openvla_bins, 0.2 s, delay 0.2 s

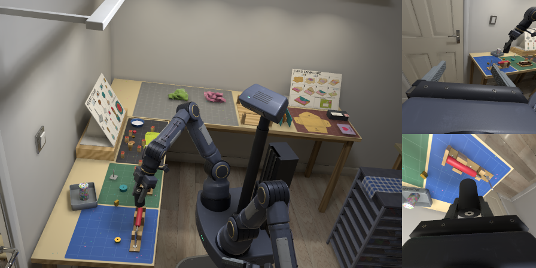R -273 269 1565, -38 88 28, 60 46 -65, 43. L 71 470 1217, -97 -17 18, 24 -45 86, 110. Base. Camera 1285, 12 -84 -53

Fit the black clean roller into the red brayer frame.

130 144 103 128 114 125 77 128 128 128 128 128 128 255 128 128 128
